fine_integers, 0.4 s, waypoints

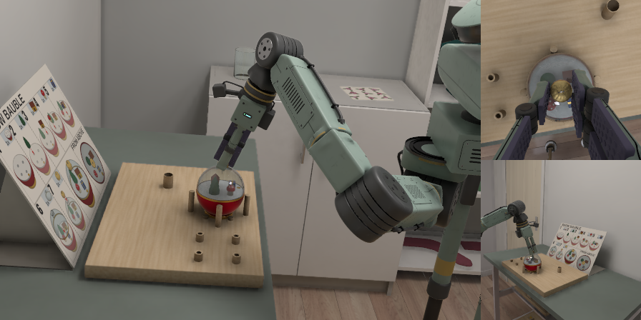R 650 4 157, 35 -5 -94, -12 -99 0, 23. Camera 618 1220 671, 0 -92 -39, -100 -4 9
65027,433,15654,30621,-1915,5513,2293

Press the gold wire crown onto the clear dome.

65023,430,15646,30616,-1917,5521,3813
